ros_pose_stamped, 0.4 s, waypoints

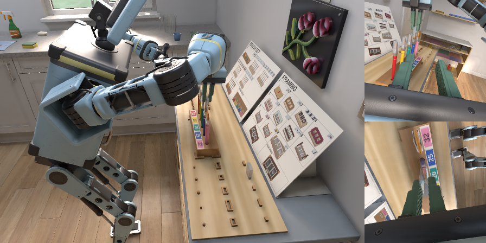R 476 -105 1072, -9 -4 -99, -100 1 9, 12. L 356 195 1066, 25 -97 4, -97 -25 1, 36. Base. Camera 318 -989 1559, 6 83 -55, 100 -9 -2
right_pose: {position: {x: 0.4762, y: -0.1046, z: 1.0717}, orientation: {x: 0.704, y: -0.708, z: -0.019, w: 0.047}}
right_gripper: {position: 0.0118}
left_pose: {position: {x: 0.3558, y: 0.1951, z: 1.0663}, orientation: {x: 0.549, y: -0.425, z: 0.567, w: 0.443}}
left_gripper: {position: 0.0357}
base: {forward: 0.0000, left: 0.0000, turn_left: 0.000}

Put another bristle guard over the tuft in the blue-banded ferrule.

right_pose: {position: {x: 0.4769, y: -0.1033, z: 1.0641}, orientation: {x: 0.700, y: -0.711, z: -0.019, w: 0.064}}
right_gripper: {position: 0.0000}
left_pose: {position: {x: 0.3559, y: 0.1951, z: 1.0662}, orientation: {x: 0.549, y: -0.424, z: 0.567, w: 0.443}}
